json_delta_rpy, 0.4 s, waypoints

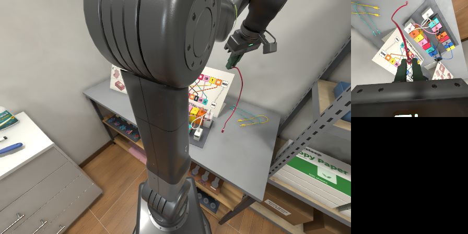R 404 -288 446, 38 3 -92, -31 95 -10, 11. Base. Head -7 44. Camera -88 -11 672, 71 -8 -70, -12 -99 0

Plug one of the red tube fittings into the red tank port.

{"arm": {"position": {"x": 0.0, "y": 0.0, "z": 0.1}, "grip": 0.00}, "base": {"forward": -0.1, "left": -0.1, "turn_left": 0.0}}
